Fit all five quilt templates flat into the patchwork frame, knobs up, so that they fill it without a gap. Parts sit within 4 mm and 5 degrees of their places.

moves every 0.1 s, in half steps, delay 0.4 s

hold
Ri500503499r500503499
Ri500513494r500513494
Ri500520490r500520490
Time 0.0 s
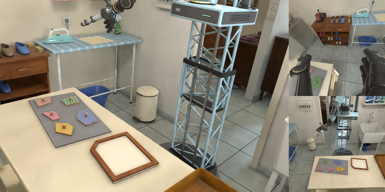C525 R434572639432560543563518576152t500408676i530590678m500590678r470590678e498425566

Ri500528482r500528482
Ri500522485r500522485
Ri500515489r500515489
Ri500508494r500508494
hold
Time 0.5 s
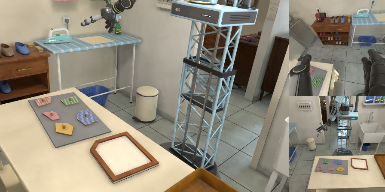C525 R434572639432560543563518576152t500408676i530609669m500590678r470609669e498425566

hold
R497502493t500504500m500497500
R492504483499500497500t500507500m500493500
R484508464500498493500t500510500m500490500
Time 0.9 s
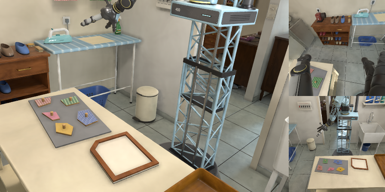C525 R434572639432560543563518576152t500407676i530624658m500590678r470624658e498425566

R475514442499496490500t500511500m500489500
R465518424497496489500t500510499m500489499
R457522410497494486500t500508499m500491499e528514447
R456524404498494485500t500506499m500497499
R455522402498494485500t500500501m500499500
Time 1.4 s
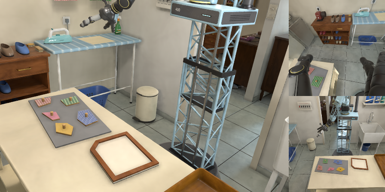C525 R431573633434562542563516576142t500416676i530624658m500581679r470624658e501425562

R454522403496494483500t500505502i500499501m500484502r500499501
R456524404496494483500t500498500i500501499m500499500r500501499
R455524406495492485500t500502499m500501500
R455522402495492485500t500502499
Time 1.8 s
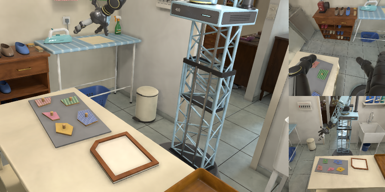C525 R422579613439570538561511578123t500425676i530624658m500572678r470624658e507430549

R454522403495494485500t500502499i500502498r500502498
R456524404497492486500
R456524404497492486500e502550466
R455524406494492487500e493546477
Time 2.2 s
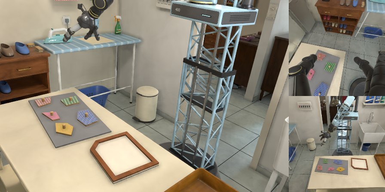C525 R412584592446578533558506581120t500425676i530623659m500569678r470623659e512439536

R457522417494494487500i500503497r500503497e488542485
R464520428495494490500e485534493
R473512448497494493500e487522499
R484506469498496496500
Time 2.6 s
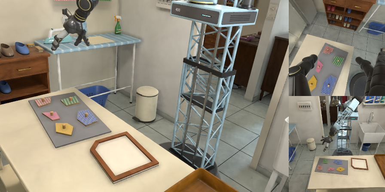C525 R403589570454584529555501584120t500427676i530623659m500570678r470623659e514452527

R492502486
hold
R498500499
hold
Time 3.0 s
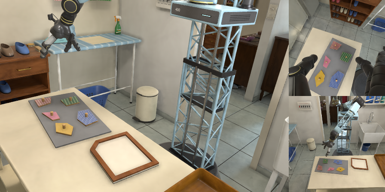C525 R396593556459588525551499586119t500427676i530622659m500570678r470622659e512459525

R500500500
hold
Rt500501500i500502498r500502498
R495512504t500504500m500497500
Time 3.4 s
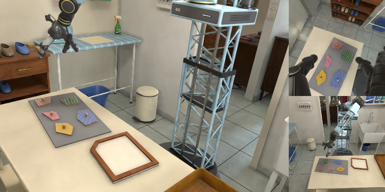C525 R395594555459588524551500586119t500427676i530622659m500570678r470622659e511459525

R484530511t500507500m500493500
R471554520501498498500t500510500m500490500
R463574526500498496500t500510500m500489500
R458586530500498496500t500508500m500489500
R455586531501496498500t500506500m500488500
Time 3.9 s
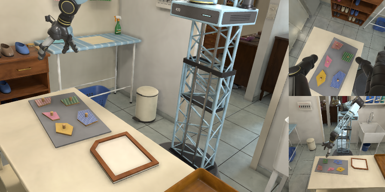C525 R394597556459588524551500586114t500430676i530622660m500568678r470622660e509461526

R458586530t500505500m500488500
R458588530500498500500t500506500m500488500
R459590529499496497500t500508500m500495500
R460592527t500509500m500495500
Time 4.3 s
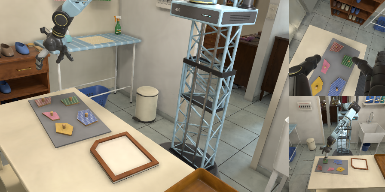C525 R385614562462589525549497587092t500439676i530621660m500555678r470621660e497476530

R464588525500498500500t500509500m500497500
R471586520500498500500t500505500
R479576515500496500500t500508500i500502498m500486498r500502498
R486566510t500501500i500503497m500499500r500503497
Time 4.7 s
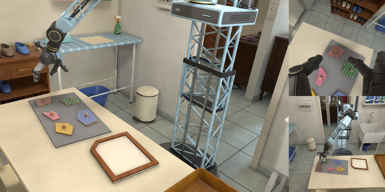C525 R376634568463590525548496588075t500446676i530621660m500545678r470621660e486495537

R492546505500498500500t500504500
R497526501i500505496r500505496
R500510500
R500504500
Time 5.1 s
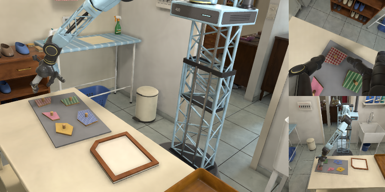C525 R371651572464590525547494588059t500453676i530621661m500536677r470621661e482512543

Rt500501500i500501499r500501499
hold
hold
R500506500t500502500m500498500
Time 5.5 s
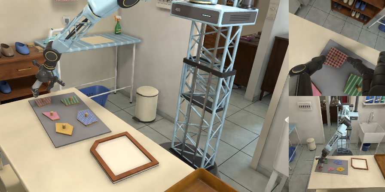C525 R370655572464590525546494589063t500455676i530625657m500542678r470625657e481516544

R500516500t500505500m500494500
R500524500t500509500m500491500
R500524500t500511500m500489500
R500522500t500512500m500489500
R499520502t500505500m500495500
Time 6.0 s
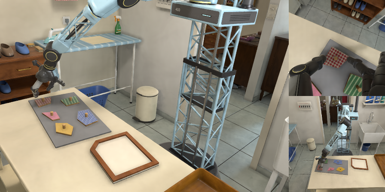C525 R370656571463590525546494589062t500456676i530625657m500541678r470625657e481518545

R500518500t500505500m500495500
R500514500t500503499m500496499
R500512500t500509498i500496503m500487496r500496503
R500508500t500502500i500500499m500499500r500500499
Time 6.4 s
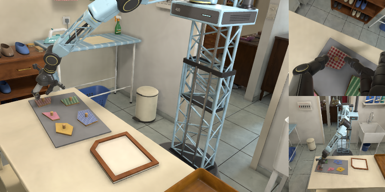C525 R370661572464590525546494589039t500467676i530625657m500529678r470625657e481523546

R500504500t500504499i500499501m500495499r500499501
Rt500499501i500503498m500506502r500503498
R500500500
hold
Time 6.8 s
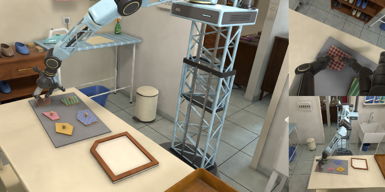C525 R370664571464590525546494589026t500472675i530623659m500521676r470623659e481525547

hold
hold
Rt500503500m500497500
Rt500505500m500495500
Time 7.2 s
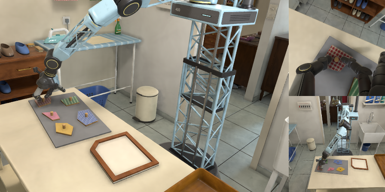C525 R370665572463590525546494589029t500472676i530625657m500525678r470625657e481526547

hold
Rt500505500m500495500
Rt500505500m500495500
Rt500505500m500495500
Rt500505500m500495500
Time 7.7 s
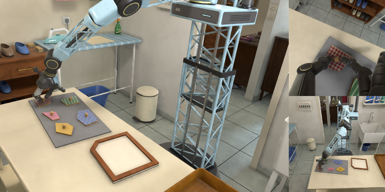C525 R370665572463590525546494589023t500475676i530625657m500522678r470624657e481526547

Rt500505500m500495500
Rt500501500m500499500
Rt500502499i500499501m500495498r500499501
Rt500503498i500495504m500493497r500495504
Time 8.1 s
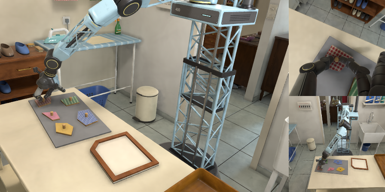C525 R370665571463590525546494589013t500481676i530625657m500517678r470624657e481526547

Rt500505498i500492507m500492497r500492507
R500492500i500492507r500492507
R500478500i500492506r500492506
R509458494500494500500i500495504r500495504
R525444483500484500500i500496503r500496503
R541442469500472500500i500496502r500496502
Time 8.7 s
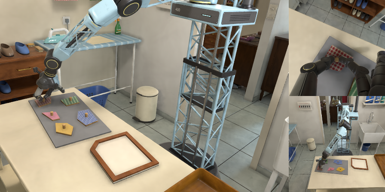C525 R370664572463590525546494589011t500481676i530618663m500516678r470618663e481525547

R560462457499462497500i500499501r500499501
R568482451499456497500i500499501r500499501
R570494447498454499500i500497502r500497502
R570498444498454499500i500499500r500500499
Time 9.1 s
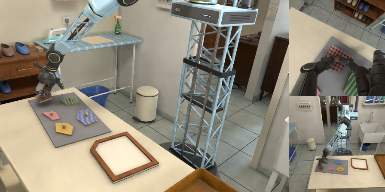C525 R375653568460589520535495594011t500481676i530612668m500516678r470612668e481508544

R571500443499454497500
R570500444499454497500i500499500r500499500
R570500444498456499500i500495503r500494504e477468549
R569500446497456498500i500494504r500492505e479476546
